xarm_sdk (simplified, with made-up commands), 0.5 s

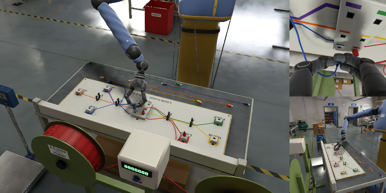R 797 -426 93, 64 -11 -76, 12 99 -4, 0, tips 0 -13 160, 15 -2 156, -15 17 163. Base. Camera 1975 -197 1184, -76 -10 -64, -13 99 0
arm.set_servo_cartesian([797.3, -425.7, 93.1, -177.2, 40.3, 174.8])
arm.set_gripper_position(0)
arm.move_thumb(0.0, -13.2, 160.0)
arm.move_index(15.2, -1.6, 156.1)
arm.move_middle(-15.2, 16.6, 162.8)
base.move(0.0, 0.0, 0.0)

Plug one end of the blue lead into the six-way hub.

arm.set_servo_cartesian([794.8, -424.0, 75.2, -173.1, 39.3, 178.3])
arm.move_thumb(0.0, 5.8, 148.0)
arm.move_index(15.2, -8.1, 151.6)
arm.move_middle(-15.2, -11.4, 144.8)
